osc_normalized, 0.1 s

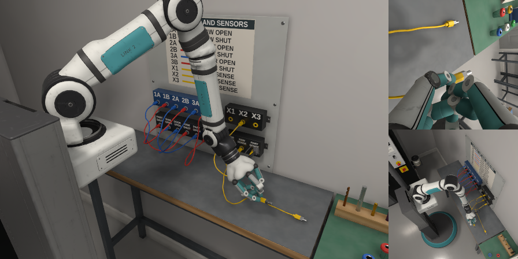R 415 -382 995, 1 -66 -75, -95 -25 21, 14, tips 0 -7 145, -14 4 120, 15 22 108, -8 6 148, 20 7 92. Base. Camera -322 -642 1646, 73 51 -46, 56 -83 -4

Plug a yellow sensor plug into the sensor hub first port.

[0.014, 0.080, 0.051, 0.019, 0.005, 0.106, 1.00, 0.000, 0.000, 0.000, 0.000, 0.000, 0.000, 0.000, 0.000, 0.000, 0.000, 0.000, 0.000, 0.000, 0.000, 0.000, 0.000, 0.000, 0.000]
